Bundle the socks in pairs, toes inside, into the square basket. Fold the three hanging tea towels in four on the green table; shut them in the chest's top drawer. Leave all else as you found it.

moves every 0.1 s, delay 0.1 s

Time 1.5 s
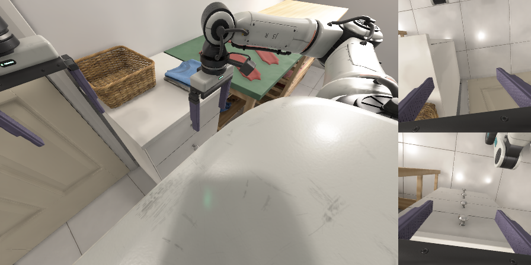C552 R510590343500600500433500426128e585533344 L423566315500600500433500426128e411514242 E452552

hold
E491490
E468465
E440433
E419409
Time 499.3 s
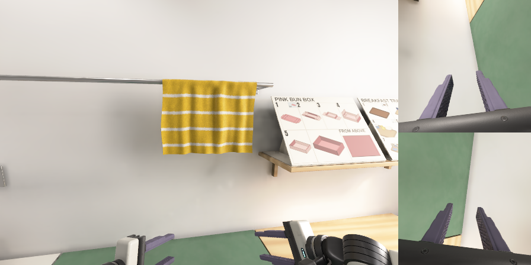C508 R550604359456557570492420560049e630552257 L479599354548538579505589455048e382582262 E500508

R499493504510499501500 L497492510510499501500e529559473
R499489508514499502500 L497489512513499501500e539560470
R499488511516500502500 L496488512515499501500e543552471
R499489511514500502500 L496489511513499502500e536536478
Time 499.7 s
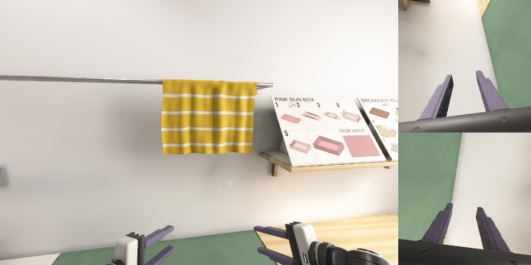C508 R550600362454541579494410543049e631557255 L477595358547523585504596472048e397606250 E500508

R496488509512499502500e497527495 L497490509511499502500e526521487
R496489509512500502500e494538492 L499490508511499501500e520515491
R498489511513500502500e490547490 L499488508511499501500e517512492
R500486512514500502500e485549489 L499487508512500502500e515509494
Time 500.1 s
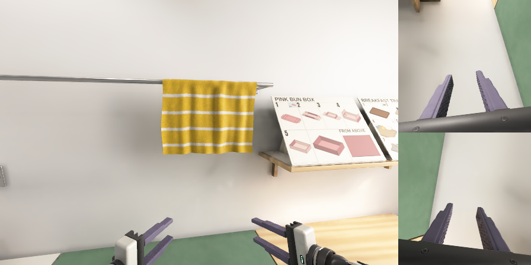C508 R548594366452524585496403525049e628572252 L476590362546510588502599488048e406613246 E500508

R501485513515501502500e481548490 L499486508513500502500e512507496
R500483514516501503500e476546493 L499484508514499502500e509505498
R500481514517501503500e474542495 L498483508515500502500e507503500
R500481513517501503500 L499482507515500502500e506502502
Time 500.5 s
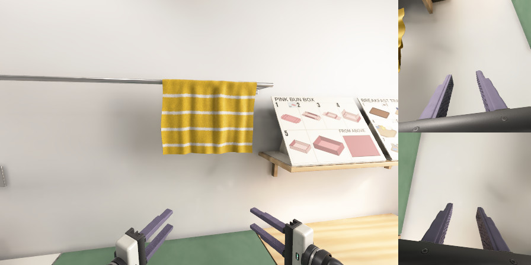C508 R548587372452501588500400502049e619591249 L476583366546492589498600510048e410616245 E500508

R499481511517501503500 L499482507514500501500e505501504
R498480509516500503500 L500481507514500502500e503499507
R498480507516500502500 L499481506514500502500e500497509
R499479507516501502500 L499480506514500502500
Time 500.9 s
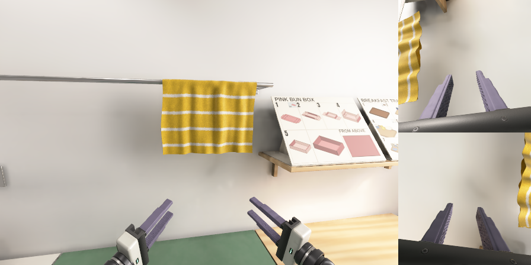C508 R548578376453478585503403476049e609601250 L476575369546474585495595531048e411615248 E500508

R499478506515501503500e485507511 L498480506513500502500
R499478506515500503500 L499479505513500502500
R499478506515500502500 L500479505513500502500e493490515
R499477505514500502500e491497517 L500479505512500501500e491488517
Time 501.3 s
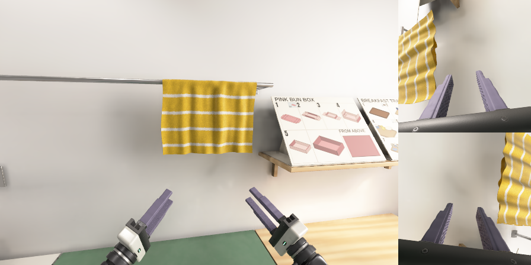C508 R548569379455457578506411454049e603603256 L475566371547459578493586550048e409611254 E500508

R499477505514500502500e494493519 L499479504512500501500
R500477505514500502500e493492520 L499479503512500502500
R499478504513500502500e492491520 L499479503512500502500e491484518
R499478503512500502500e493490520 L500479503511500502500e490482519
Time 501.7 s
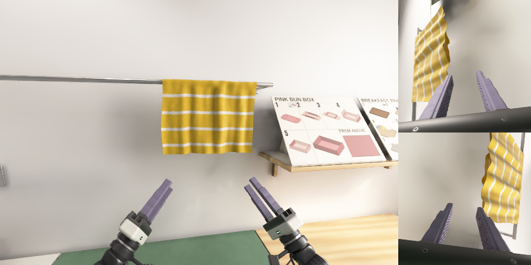C508 R547558381456440567509423436049e600599265 L475556373548446569491575565048e405605262 E500508

R500478503512500502500e493489520 L499480503510500502500e492483518
R500478503512500502500e492488520 L500480502510500501500e495484517
R500483502509500501500e494490515 L500485501508500501500
Re497495506 L500493500
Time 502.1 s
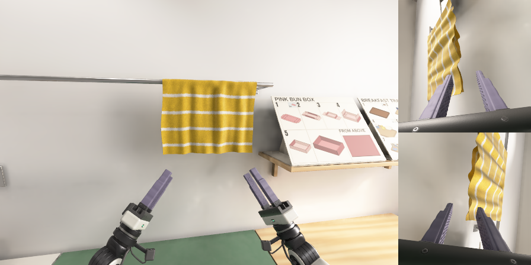C508 R547549382458428555511436424049e597594273 L475548374549437560489565576048e403599269 E500508

hold
R499500500
hold
hold
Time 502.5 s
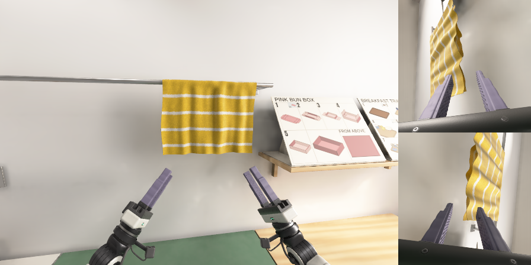C508 R547549382458428555511436424049e597594273 L475548374549437560489564576048e403598269 E500508

R501495503504500501500e497494508 L499495503504500500500
R502490506507500501500e492487517 L498489505507500501500e500488514
R503488509508500501500e489484520 L498488507508500501500e499484516
R502487507508500501500e487483521 L497488506508500501500e501485515
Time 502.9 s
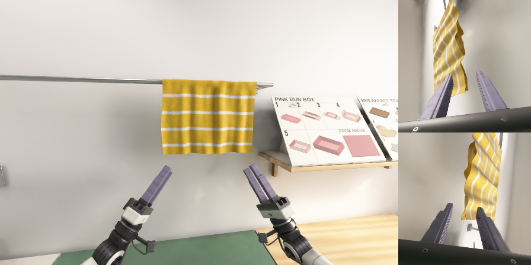C508 R548545385458423548512443419049e594589279 L474544376550433554489557581048e403594274 E500508

R502488507508501501500e484483521 L498488505508500501500e503486514
R502488508508501501497e480481521 L498487505508500501500
R503488508508500502500e475479523 L498488506508500502500
R502488507508500502500e471479522 L498488505508500502500e506485514
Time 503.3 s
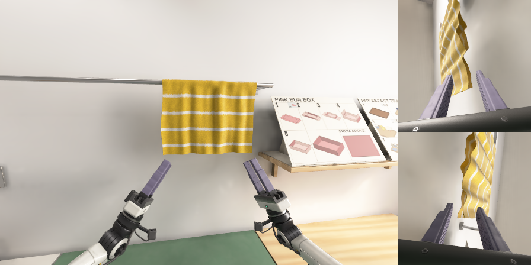C508 R549540388460417538512454412049e585581289 L473539378552427545488546588048e405588280 E500508

R501489504 L499490504505500501500e501487510
R500491502 L499491502e499491505
R501492502 L500492501e498495502
R500492502500500500500 L500492501
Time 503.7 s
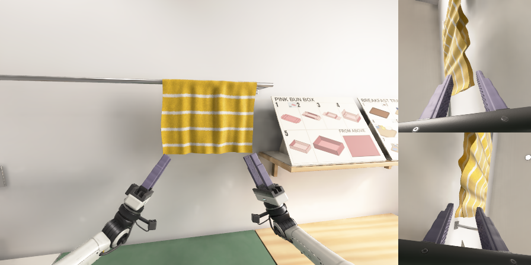C508 R549536389461415535513458410046e580577293 L473534379552426542488542590048e405584283 E500508

R500491501 L499492501
R500490500 L500490500
R500490500 L501490500
R500490500 L500490500
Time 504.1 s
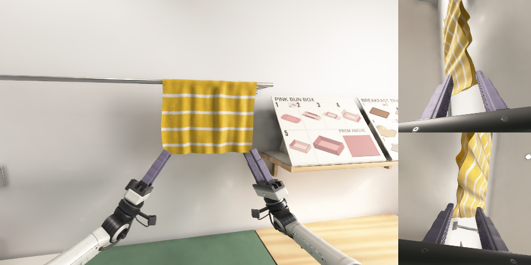C508 R549531389461415535513458410046e583576292 L473530380552426542487542590048e404583284 E500508

R500490500 L500491500
R499490500 L500491500
R498491502 L501491502
R497493502 L502492503
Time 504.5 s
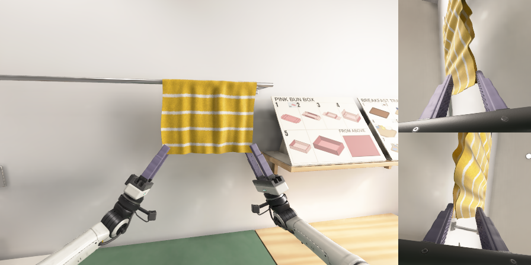C508 R548527390461415535513458410046e584575292 L473526380552426542487542590048e404581284 E500508

R496494503 L502493503
R496494503 L502494503
R497496501 L501496502
hold
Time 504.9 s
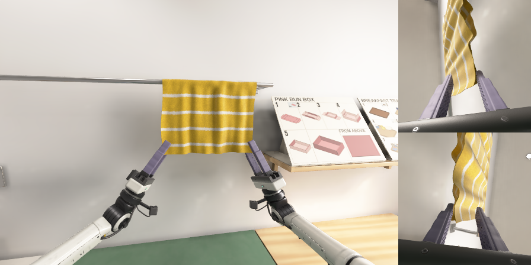C508 R547524391461415535513458410046e583573293 L474523381552426542487542590048e405580286 E500508

hold
hold
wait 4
L494501498
L488502497
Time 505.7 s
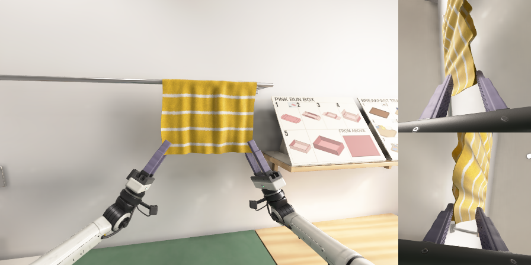C508 R547525391461415535513458410046e583573293 L473524381552426542487542590048e404580285 E500508

L486502496
L487502496
L486501496500500499500
L486500496
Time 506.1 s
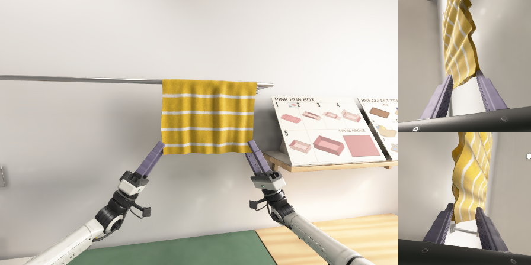C508 R547525391461415535513458410046e583573293 L467524379552426542487542590048e400580282 E500508

L487500495
L488499495
L492499497
hold
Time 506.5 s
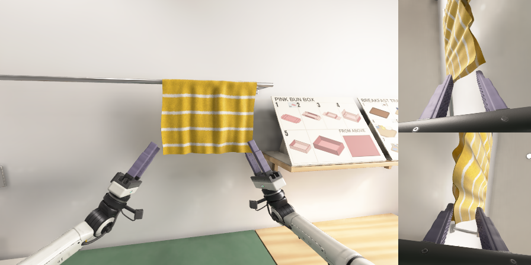C508 R547525391461415535513458410046e583573293 L462524377552426542488543590048e396579280 E500508

hold
hold
hold
hold
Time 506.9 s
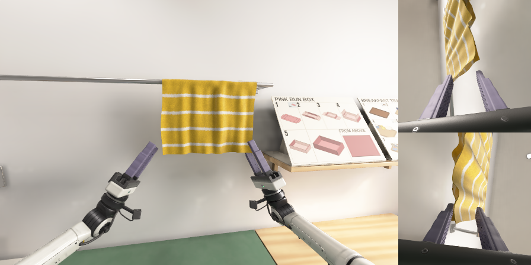C508 R547525391461415535513458410046e583573293 L461524377552425542488542590048e396580280 E500508

hold
hold
hold
hold
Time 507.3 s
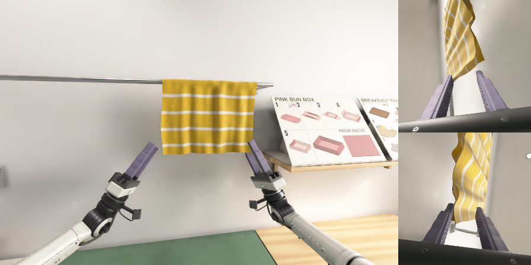C508 R547525391461415535513458410046e583573293 L461524377552425542488542590048e396580280 E500508

hold
hold
hold
hold
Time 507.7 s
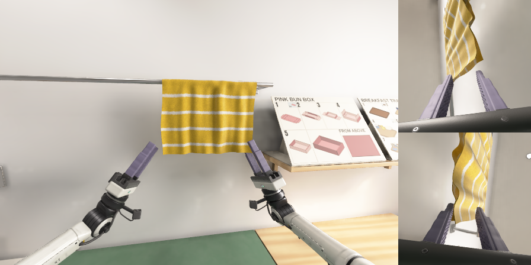C508 R547525391461415535513458410046e583573293 L461524377552425542488542590048e397580280 E500508

hold
hold
L504500501
L509500501
L511500501
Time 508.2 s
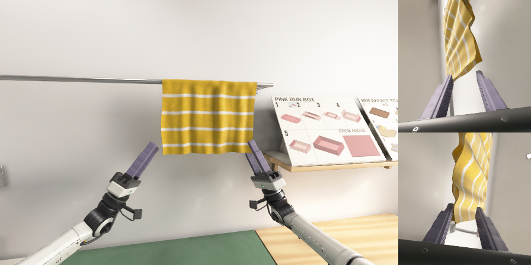C508 R547525391461415535513458410046e583573293 L463524378552426542487542590048e398580281 E500508

L511500501
L510500502500500501500
L510500502
L509500502
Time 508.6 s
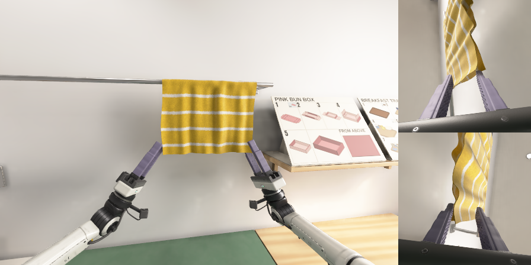C508 R547525391461415535513458410046e583573293 L468524378552426542487542590048e400580282 E500508

L507500502
L506500502
L507500502
L506500502
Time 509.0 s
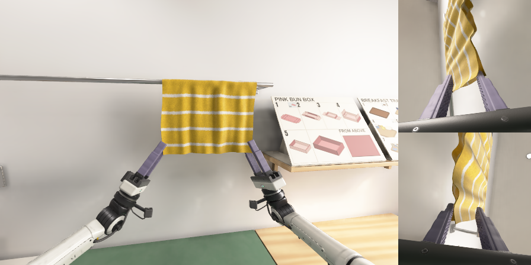C508 R547525391461415535513458410046e583573293 L471524379552426542487542590048e402580284 E500508

L505500502
L504499502
L503499502
L502500501
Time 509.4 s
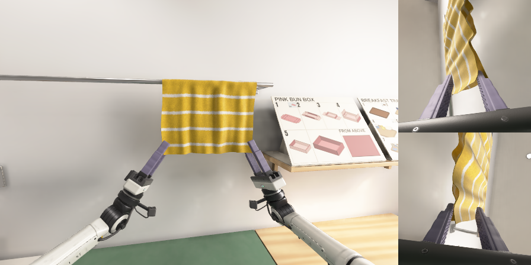C508 R547525391461415535513458410046e583573293 L473524380552426542487542590048e404580285 E500508

hold
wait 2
R500501502500500500491 L500501502500500500489
R499502503500500500482 L500502503500500500480
R499502503 L500502503
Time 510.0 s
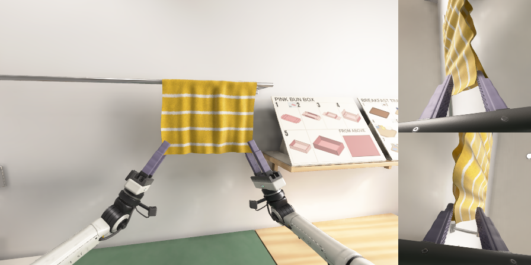C508 R547525391461415535513458410046e582573294 L473524381552426542487542590048e404580285 E500508

R499501502500500500481 L499501504500500500471
R500502502 L499501504
R500502503500500500491 L500501503500501500489
R499502503 L499502503
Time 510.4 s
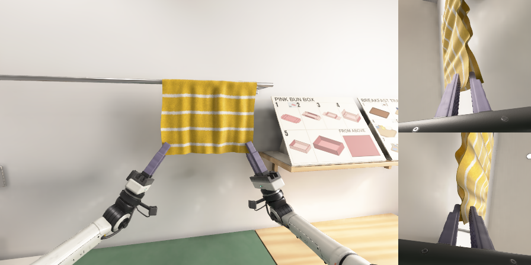C508 R547526392461415535513458410010e579572295 L473525382552426542487542590010e405579286 E500508

R499502503500500500495 L499502504500500500495
R500502503500500500495 L500502504
R499502503 L500502503
hold
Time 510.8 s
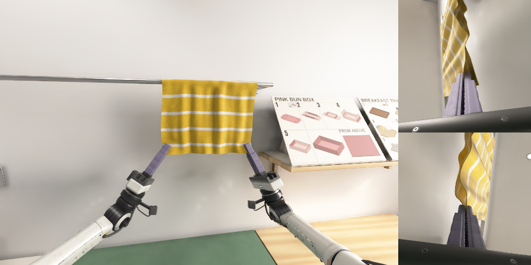C508 R546527393461415535513458410002e576570296 L473526384553426542488542590002e407579287 E500508

hold
hold
hold
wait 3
R501500494499500500500 L500500494499500499500
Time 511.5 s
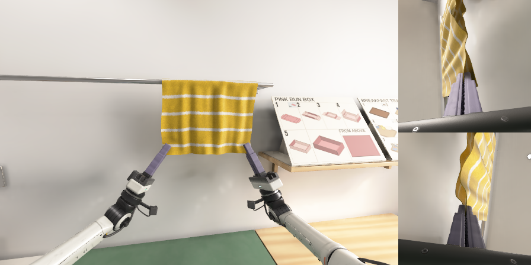C508 R546527394461415535513458410002e575570296 L473526384553426542488542590002e407579287 E500508

R501499487498500500500 L500500487497500499500
R501498481497500499500 L501499481496500499500
R500498478496500499500 L499498478496499499500
R499498476495500499500 L499499476495499499500
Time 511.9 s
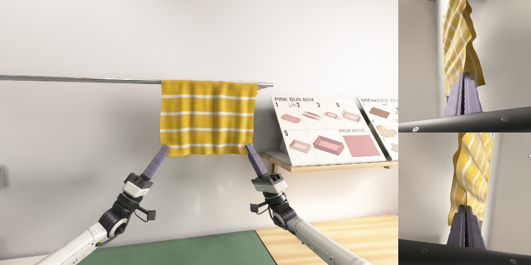C508 R547526386460417539512453413002e592578287 L473526376551428547488547587002e401584281 E500508

R499497475495500499500 L500499475495500499500
R499497475496499499500 L500499475496501500500
R499498478496499499500 L500499478497500500500
R499499484 L500499484498500499500
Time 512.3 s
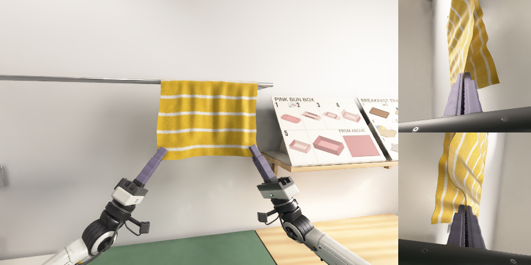C508 R546525376459421546511446417002e605582277 L473525366551431552488554584002e395589272 E500508

hold
R500500499 L500500499500500500500
hold
hold
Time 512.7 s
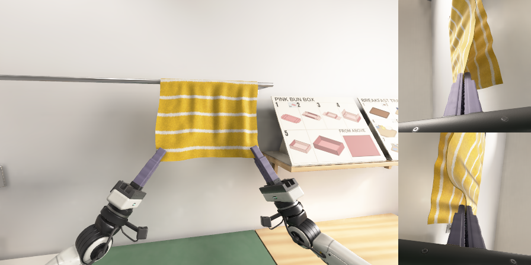C508 R546525374459421546511446417002e606583275 L473525364550431552488554583002e395590270 E500508

hold
hold
hold
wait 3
R499500500e497506498
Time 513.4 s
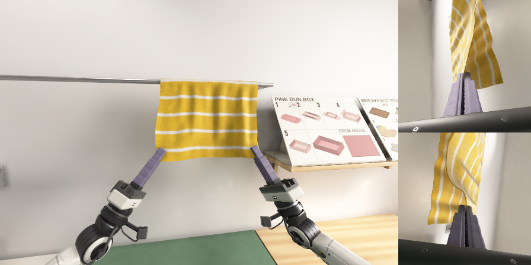C508 R546525374459421545511446417002e606583276 L473525364550431552488554583002e395590271 E500508

Re494510497
R500499498499500500500e497510495 L500499499499500500500
R500496492495500500500e507508488 L499496492495500499500
R500492485491500499500e516506480 L498492485491500498500
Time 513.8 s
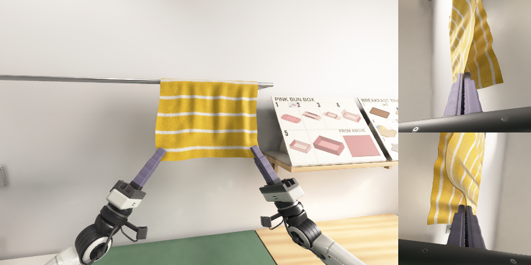C508 R546524372459423548511443419002e606587272 L472524362550433555488557581002e395592269 E500508

R499489481490500498500 L500489481489500499500
R498488481489500498500 L501488480489501499500
R498488482488500499500 L500487480489501498500e563546487
R498487482487499499500 L498487481488500498500e574537494
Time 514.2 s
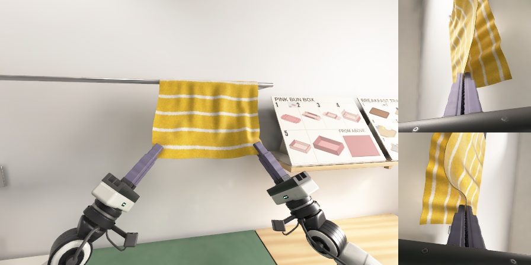C508 R545519364458433561510430430002e611590263 L473519353549442564491570571002e411609262 E500508

R496484482487499498500 L496487483487500499500e566519503
R496483483488499497500e451540502 L497486484486500498500e551504512
R499484485487500497500e452525511 L497484484486499498500e536493520
R502483487485500498500e464507519 L499483484486500498500e524484528
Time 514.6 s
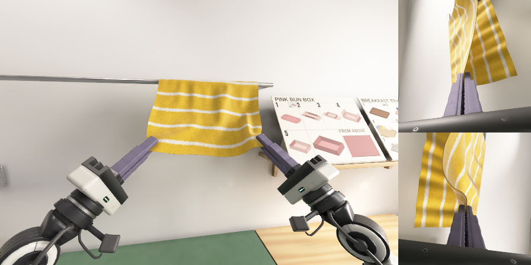C508 R544512357454448572508417445002e594605263 L471512346547455576492583555002e434612266 E500508

R501483488485500498500 L499482484485500498500e514476534
R499484488485500498500 L499483486485500498500e501468538
R499484487485500498500e510471526 L498484489485500498500
R499486487485501498500 L498486493485500498500
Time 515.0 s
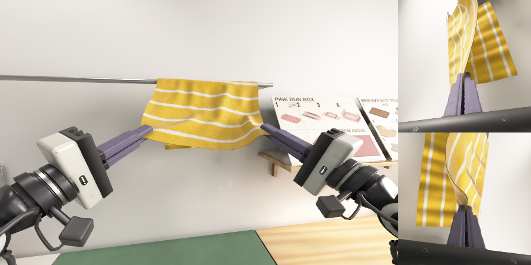C508 R544504351453467582506406466002e591597275 L470504339546471584496594534002e437599282 E500508

R499488488486502498500 L498488496486502499500
R498489488486503498500 L497490498486504499500
R498490487486504498500 L496491499486504499500e487458522
R498492487487504499500 L497491499487504500500e478460516
